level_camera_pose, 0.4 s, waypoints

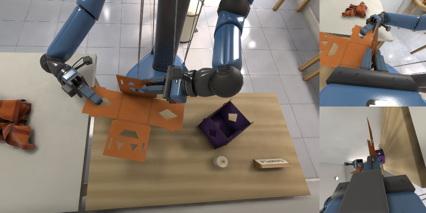R -168 532 236, 78 0 -63, -1 100 0, 6. L -2 451 253, -83 52 20, 16 -12 98, 14. Base. Camera 620, 7 92 38, 100 -8 0
R458633309578500437499600500006 L500613313417552520516488598014 B500500500

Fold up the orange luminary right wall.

R458633309577500437500600500000 L499613313417552521516486598042
